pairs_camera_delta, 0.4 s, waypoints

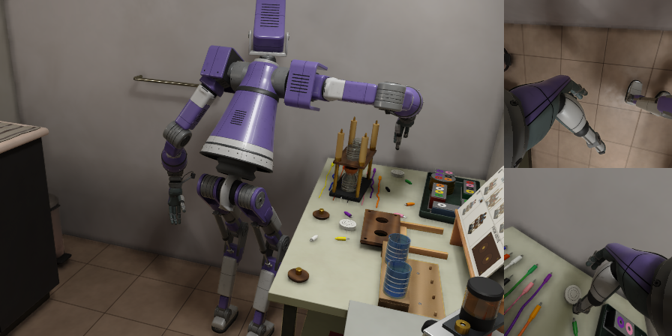R 625 -106 1985, -6 93 36, 28 -33 90, 83, tips 15 -2 125, 24 95 126, 7 95 126, -10 40 66. L -335 227 2183, 26 84 -47, 36 -54 -76, 96, tips 15 12 123, 21 -106 124, 4 -106 125, -13 -107 122. Base. Camera 1512, 5 -93 -37

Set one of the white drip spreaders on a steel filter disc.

R: position x=+23 y=+88 z=+45 rotation rx=+0.8 ry=-14.4 rz=-6.4 thumb thumb_x=+0 thumb_y=+0 thumb_z=+0 index index_x=+0 index_y=+0 index_z=+0 middle middle_x=+0 middle_y=+1 middle_z=+0 ring ring_x=+0 ring_y=+0 ring_z=-1 | base forward=+0 left=+0 turn_left=+0.0
